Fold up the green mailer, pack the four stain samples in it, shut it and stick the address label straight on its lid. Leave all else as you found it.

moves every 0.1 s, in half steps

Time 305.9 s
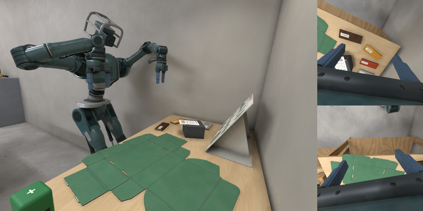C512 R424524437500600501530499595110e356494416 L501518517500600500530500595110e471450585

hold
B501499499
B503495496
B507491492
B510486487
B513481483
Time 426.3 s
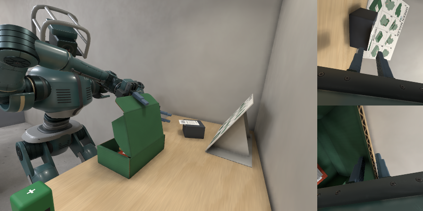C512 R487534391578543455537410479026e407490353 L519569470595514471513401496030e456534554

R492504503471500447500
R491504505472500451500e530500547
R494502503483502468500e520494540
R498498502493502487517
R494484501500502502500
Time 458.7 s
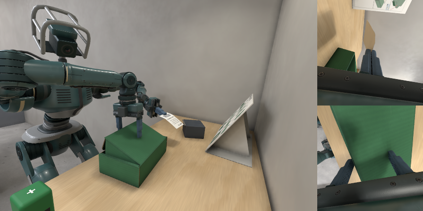C512 R473564391508600496592491462081e409505347 L509555440563517424511402487000e457532553

hold
hold
hold
R494498503500500500507
R485496509500500498514e492488495
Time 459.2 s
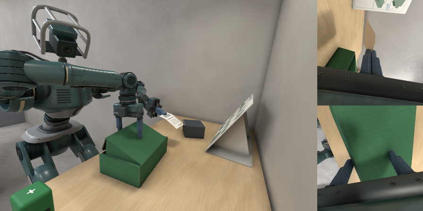C512 R473564391508600496592491462083e409505347 L509555440563517424511402487000e457532553

R479492510500500496500
R479492510498500496507
R479490508497498494500
R479490508497498492503
R483488506497500488500
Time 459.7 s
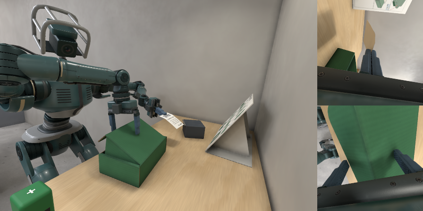C512 R467562393514599494592485463105e406501344 L509555440563517424511402487000e457532553

R494490503495500487503
R498490500493500487500
R502492498495500487500
R504496498497500490500
R508502497497500494500
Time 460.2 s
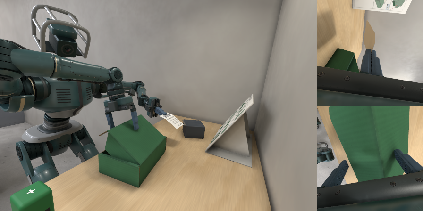C512 R467559394525596490589473463108e403499343 L509555440563517424511402487000e457532553

R511504495
R511504495498500498500
R506504497
hold
hold
